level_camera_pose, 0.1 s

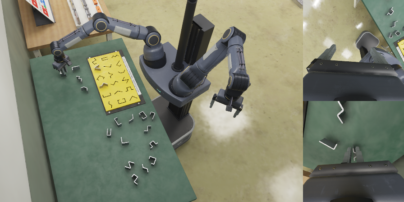R -507 1407 1124, 0 100 0, -50 0 -86, 13. L 413 1070 653, 0 100 0, -91 0 42, 110. Base. Camera 1457, 5 84 54, 100 -6 0
R373852531500600500450500414013 L603767413500600500409500542110 B500500500

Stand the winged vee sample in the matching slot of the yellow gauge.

R373855531500600500450500413013
